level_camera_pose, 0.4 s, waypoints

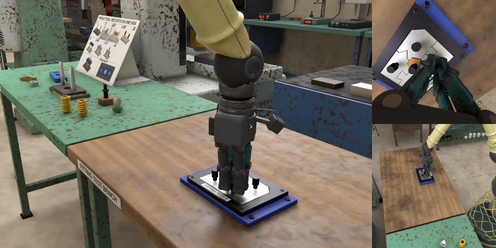R 91 360 650, 0 100 0, -48 0 -88, 8. Camera 406, 0 35 94, 100 1 0
R523590413500600500452500412008

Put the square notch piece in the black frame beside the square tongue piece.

R523590412500600500452500412023
